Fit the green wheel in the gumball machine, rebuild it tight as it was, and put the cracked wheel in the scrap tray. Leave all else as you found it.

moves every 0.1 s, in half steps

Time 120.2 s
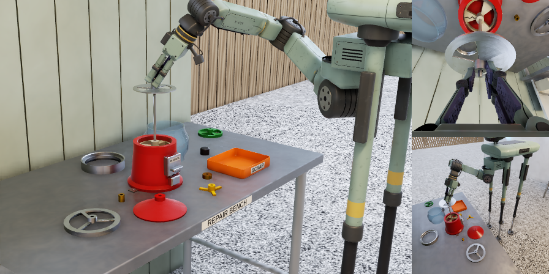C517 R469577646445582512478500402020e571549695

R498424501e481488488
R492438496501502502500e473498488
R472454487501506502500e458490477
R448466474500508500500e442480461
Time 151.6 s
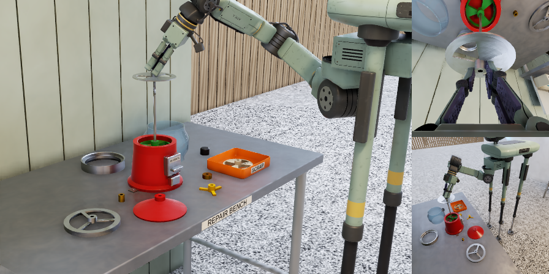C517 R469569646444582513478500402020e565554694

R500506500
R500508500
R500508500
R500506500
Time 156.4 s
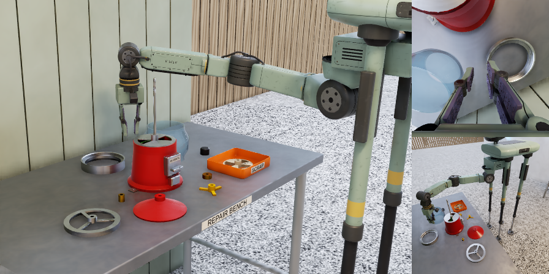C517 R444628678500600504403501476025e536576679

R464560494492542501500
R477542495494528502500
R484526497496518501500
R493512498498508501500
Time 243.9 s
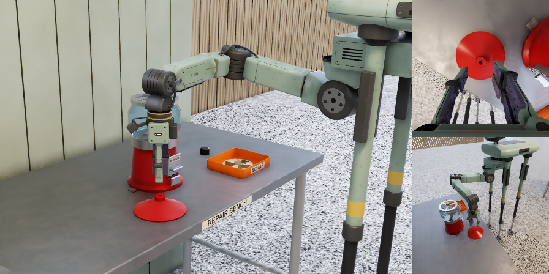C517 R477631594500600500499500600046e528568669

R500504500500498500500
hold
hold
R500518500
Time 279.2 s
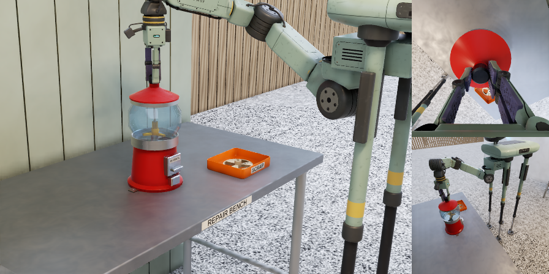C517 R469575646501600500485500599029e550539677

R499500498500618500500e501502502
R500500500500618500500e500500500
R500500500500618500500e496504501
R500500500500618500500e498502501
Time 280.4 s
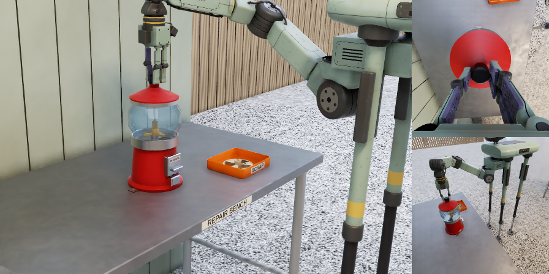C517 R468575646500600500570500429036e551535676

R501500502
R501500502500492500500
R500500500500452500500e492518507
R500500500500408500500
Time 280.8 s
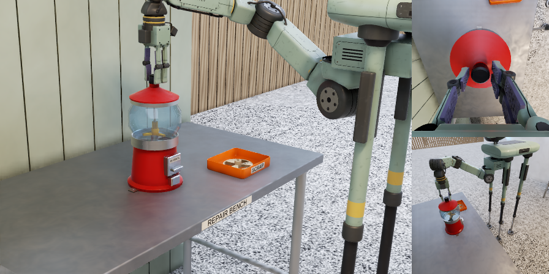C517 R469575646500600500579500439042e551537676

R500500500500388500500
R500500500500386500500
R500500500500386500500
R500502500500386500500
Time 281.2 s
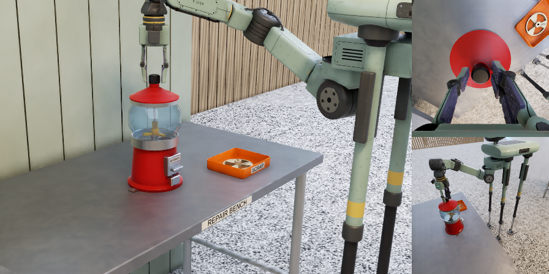C517 R469575646500600500598500520042e548542678

R500500500502386499500
R499500498500386500500
R500500500500384500500
R500500500500384500500
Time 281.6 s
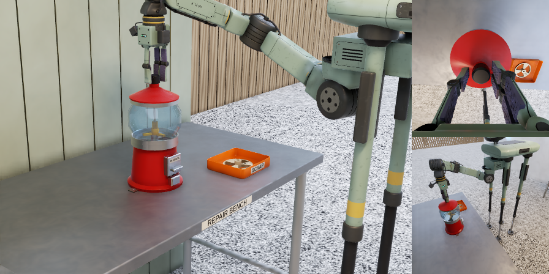C517 R468575646500600500548500587042e546547679

R500500500500384500500e498504501
R500500500500386500500
R500500500501386502500
R500500500500386500500e502496499
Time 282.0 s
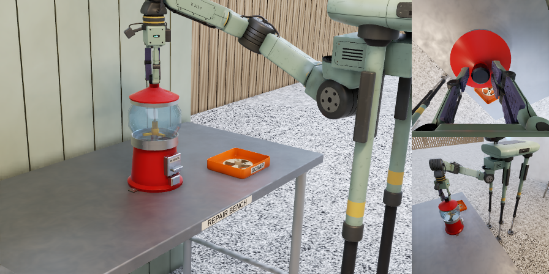C517 R468575646500600500464500593042e545549679

R500500500500386500500
R500500500500386500500
R500502500500386500500e502496499
R500502500500384500500
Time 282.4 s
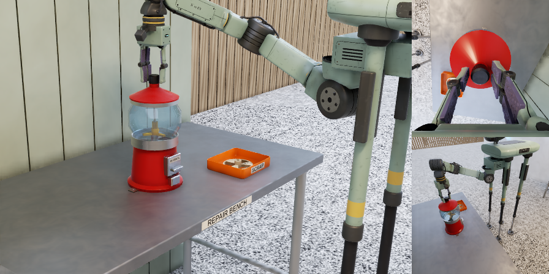C517 R468576646500600500406500533042e545548679

R502498499500384500500e500502500
R500500500500382500500e504492499
R498500501500384500500
R500498500500386500500
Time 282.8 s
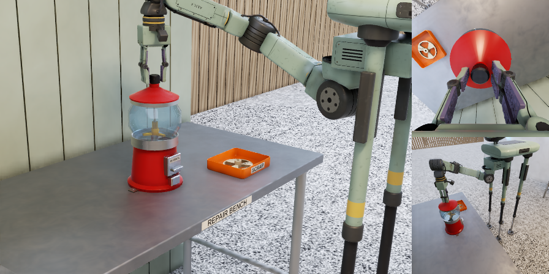C517 R469575646500600500414500449042e545548679

R500500500500386500500e502494499
R500502500500394500460
R500500500501428502460e503496501
R500500500500466500460
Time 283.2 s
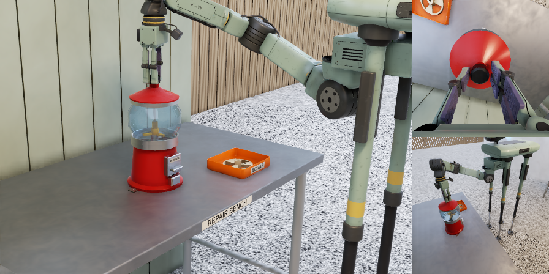C517 R469575646500600500470500405037e546548679

hold
hold
hold
hold
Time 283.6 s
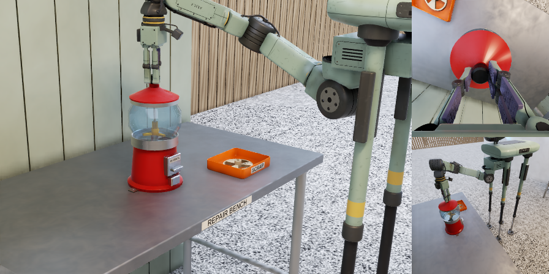C517 R469575646500600500474500403030e546548679

R499498498500548500500
R499498498500596500500
R499498498501612502500
R499498498501614502500
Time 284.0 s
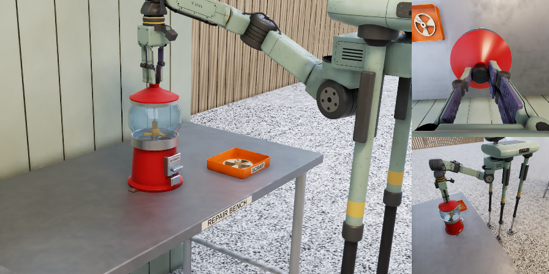C517 R469576646500600500426500432029e547545679

R499498498500614500500
R499498498500614500500
R499498498500614500500
R499498498500614500500
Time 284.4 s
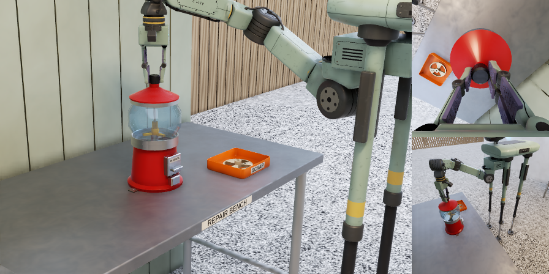C517 R469576646500600500400500500029e549540678

R499498498500616500500e505490496
R499498498500616500500
R499498498500614500500e499500498
R499498498500614500500e498502501
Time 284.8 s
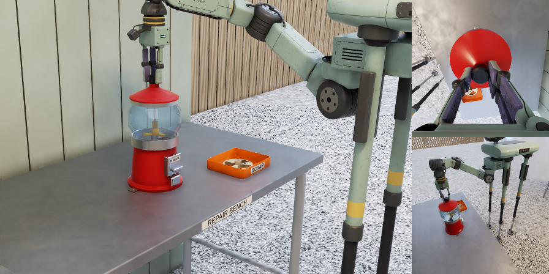C517 R469576646500600500443500582029e550539677

R499498498500614500500e498500501
R499498498500614500500e497500499
R499498498500616500500
R499498498500616500500e497502499
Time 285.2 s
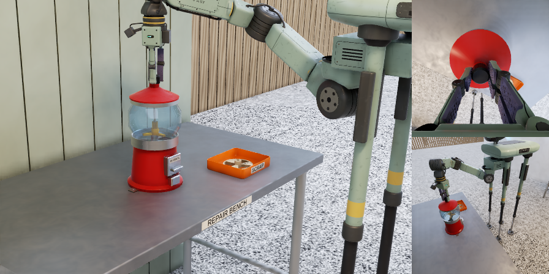C517 R469576646500600500514500599029e550538677

R499498498500616500500
R499498498500610500500e496504501
R500498500500588500500
R500498500500566500500e499498498
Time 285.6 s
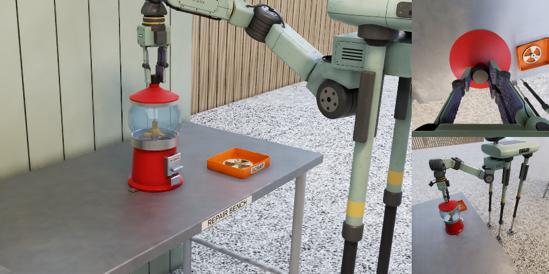C517 R469576646500600500586500551029e550538677

R500498500500544500500
R499498498500532500500
R499498498500528500500
R499498498500526500500e496506501
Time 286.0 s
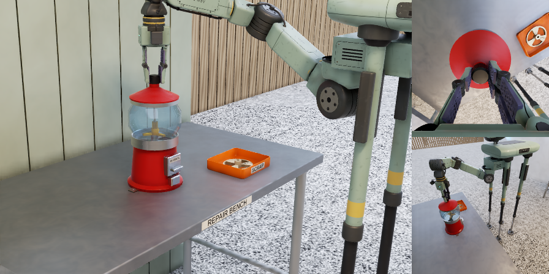C517 R469576646500600500597500525029e551537677

R500498500500526500500e491516505
R500498500500526500500
R500498500500526500500
R499498498500526500500
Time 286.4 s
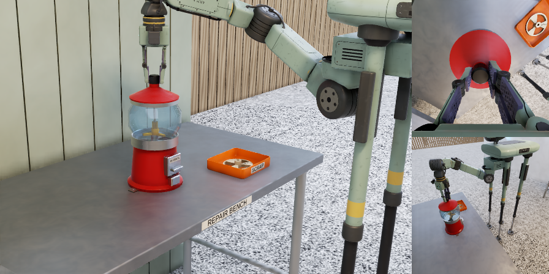C517 R469576646500600500600500507029e550539677

R499498498500522500500
R500500500500500500500
R500500500500492500500
hold
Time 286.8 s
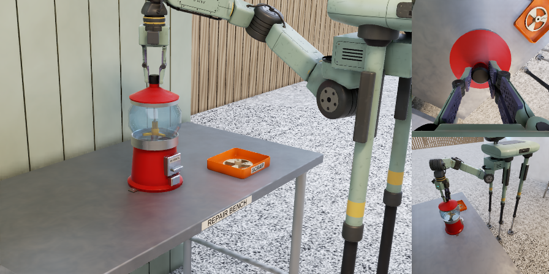C517 R469576646499600500600501501029e550539677

hold
hold
R500500500499498498519
R500496500
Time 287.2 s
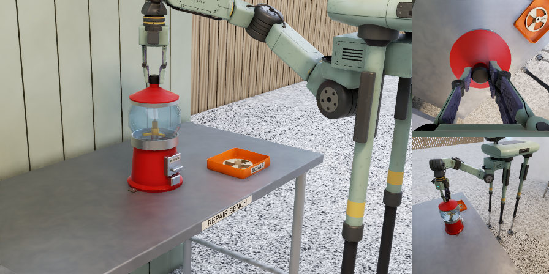C517 R469576646500600499600500502033e550539677

R500480500
R502460499502498499516
R512446498502496499500
R525444493500494500525
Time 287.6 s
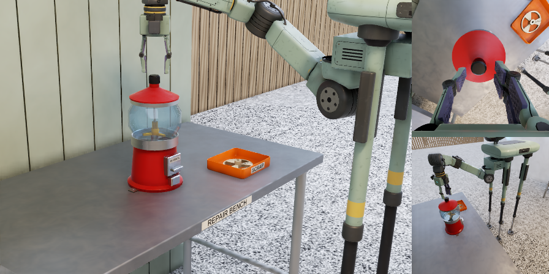C517 R470567646500600500600500504054e550535675

R553452488500490500500
R583470482499486498534e553488530
R605486478499482498500e556514550
R614500475499480498500e559522553
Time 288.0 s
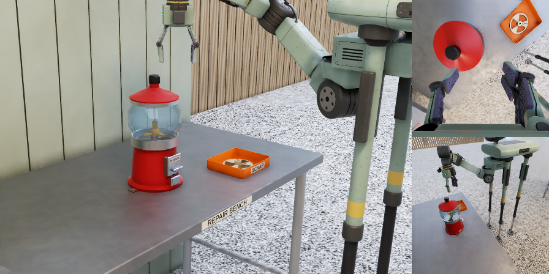C517 R489561641500600500599500515084e560533681

R614508475500480500500e565516547
R610512476499480498500e564512539
R595512481499484496500e553514530
R577510484499488496500e540512522
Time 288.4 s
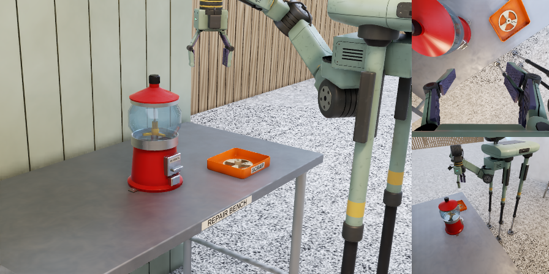C517 R511563637500600501596500528090e574536689

R555508487499490498500
R537506491499492498500
R518504496
R506502500
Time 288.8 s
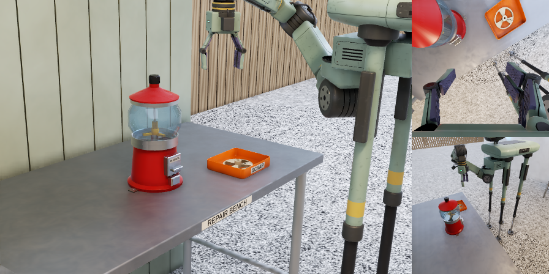C517 R517564635500600500595500532090e578538692

hold
hold
hold
hold
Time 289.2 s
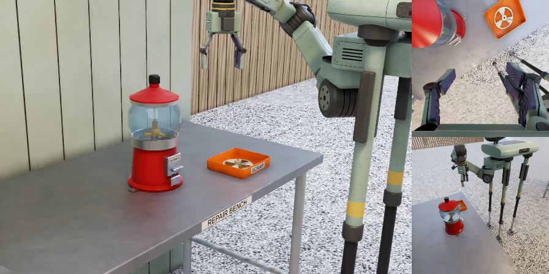C517 R517564635500600500595500532090e578538692

hold
hold
hold
hold
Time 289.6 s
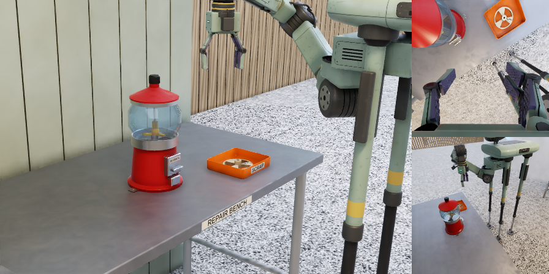C517 R517564635500600500595500532090e578538692

done
